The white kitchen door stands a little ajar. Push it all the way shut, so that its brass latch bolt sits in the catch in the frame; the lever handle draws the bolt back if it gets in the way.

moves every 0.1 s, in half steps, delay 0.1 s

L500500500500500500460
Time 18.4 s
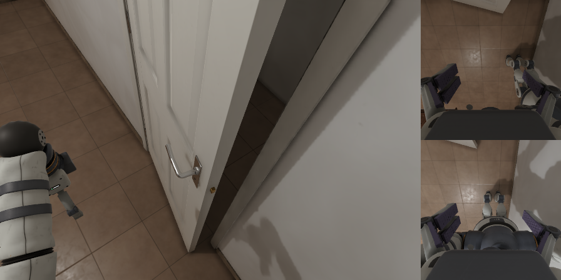C556 R474647230500600500560500420120e499618174 L434656309500600500559500420120e447622247

L521494509506500493460
L554486521514500481460
L585480532521500472500
L605476539523500467500e506502493
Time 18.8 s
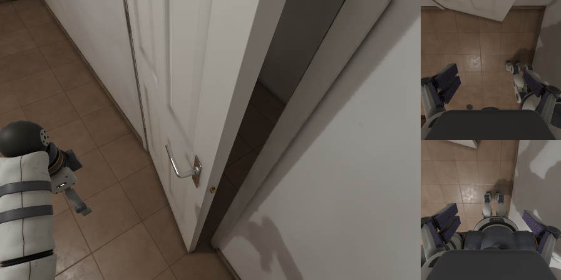C556 R474647230500600500560500420120e499618174 L441654312507600506560500420117e447622247

L613474542525500466460e507506497
L616472545525500466460e503502497
L613474544525500466460
L613472544525500466460
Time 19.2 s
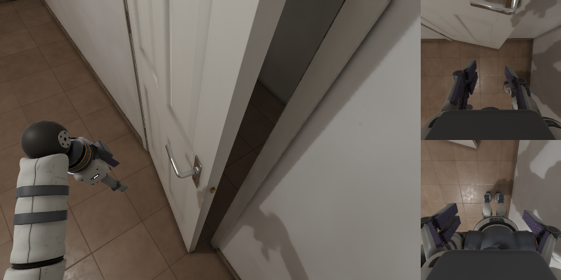C556 R474647230500600500560500420120e499618174 L463649320528593522560500420047e448622246

L616474545525500466466
L617474547525500466500e502502504
L611478545525500466500e499500503
L604480544525500466500e500502500
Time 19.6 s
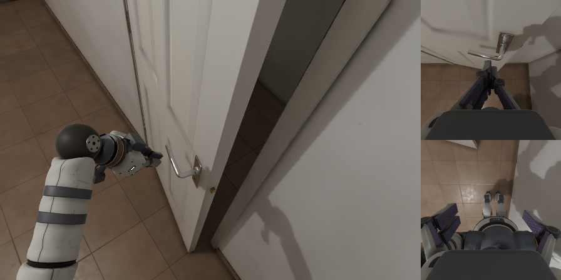C556 R474647230500600500560500420120e499618174 L486644329548580536559500420000e449623247

L589484539525500466500e505502496
L576488533525500466500e505500487
L566494529525500466500
L566500529525500466500
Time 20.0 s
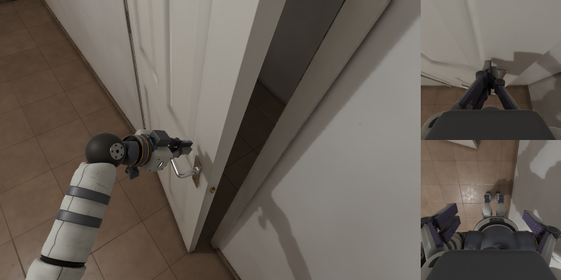C556 R474647230500600500560500420120e499618174 L504641337564561547559500419000e449624247

L565504532526500468500e503504501
L570506534524500469500e497502514
L566506534524500469500
L562504535524498469500
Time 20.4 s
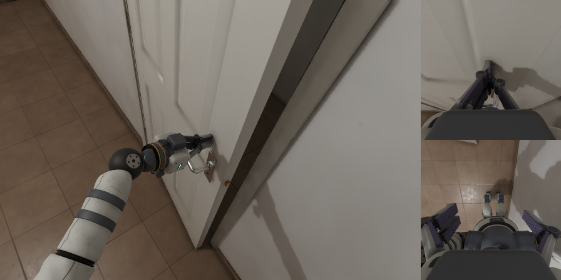C556 R474647230500600500560500420120e499618174 L518641343575537554559500419000e450625248

L562506540524498469500e509528542
L562508541526498468500e510536550
L553506539518498475500e511540552
L543504532
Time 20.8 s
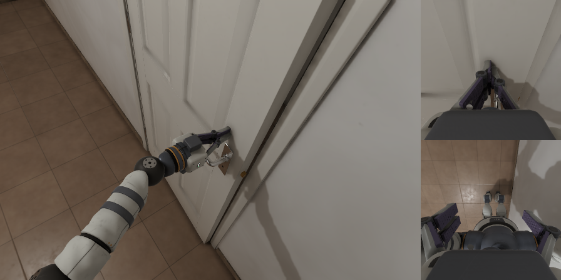C556 R474647230500600500560500420120e499618174 L530643350580511559559501419000e452630256

L534500525
L528500521502500499500
L525500518
L523500519
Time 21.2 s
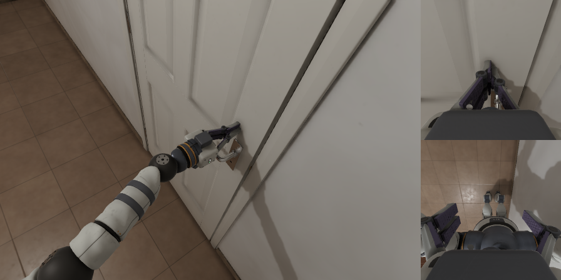C556 R474647229500600500560500420120e499618174 L536643355580507559560500420000e453637265

L519500516
hold
hold
hold
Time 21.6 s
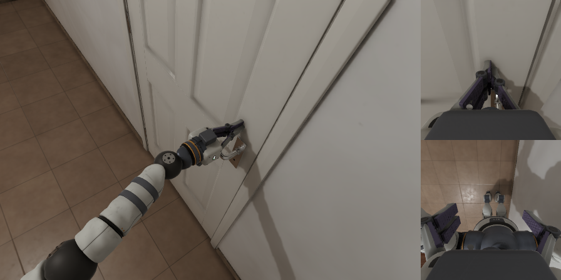C556 R474647230500600500560500420120e499618174 L539642357580507559560500420000e453641269

L476502484e504470464
L446502464500502500540e501442428
L419498445500500500540e494430407
L405496437500500500540e485434407
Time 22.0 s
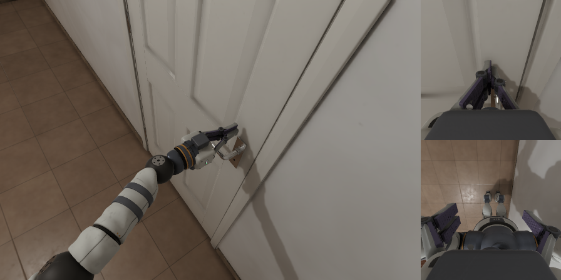C556 R475647230500600500560500420120e499618174 L532643352581507559559500419000e453635262

L402500434500500500540e477440412
L409498442500500500540e465444430
L441502462499500503540e471462460
L476500484499500503540
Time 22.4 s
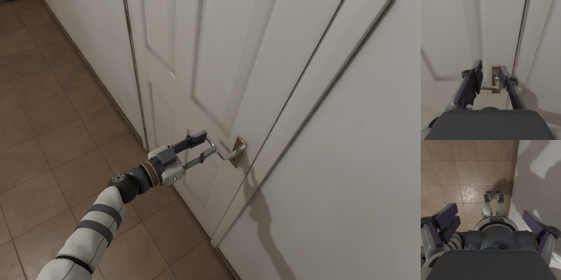C556 R474647230500600500560500420120e499618174 L513642340580506560560500420049e449623244

L499504498499500503540
L501502502498500501540
L500500500500500500535
hold
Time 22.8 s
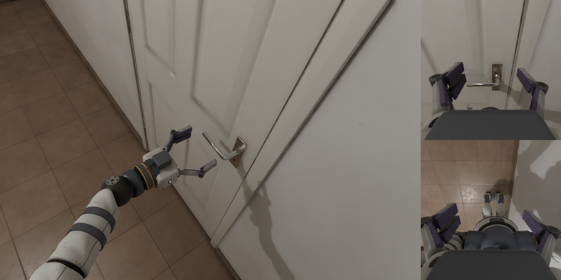C556 R474647230500600500560500420120e499618174 L512643339580507560560500420103e447621242

hold
L500500500
hold
hold
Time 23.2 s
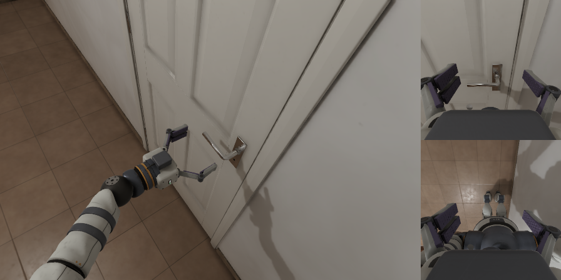C556 R474647230500600500560500420120e499618174 L512642339580507560560500420120e447621242

hold
hold
hold
hold
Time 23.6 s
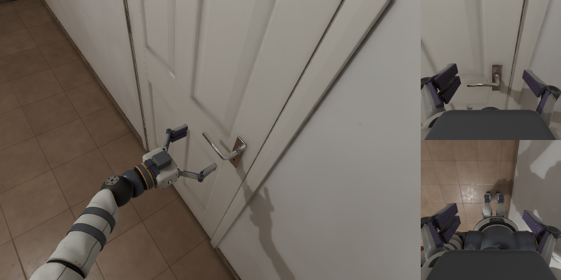C556 R474647230500600500560500420120e499618174 L512642339580507560560500420120e447621242

hold
hold
hold
hold
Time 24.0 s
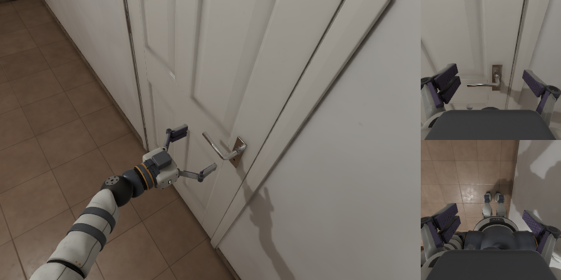C556 R474647230500600500560500420120e499618174 L512642339580507560560500420120e447621242

hold
hold
hold
hold
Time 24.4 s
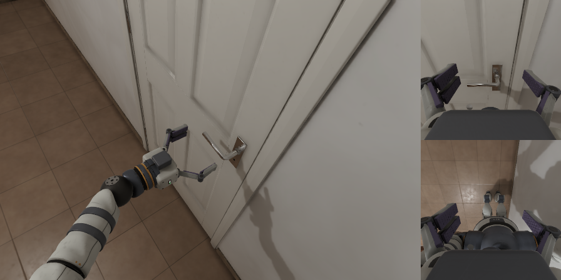C556 R474647230500600500560500420120e499618174 L512642339580507560560500420120e447621242

done
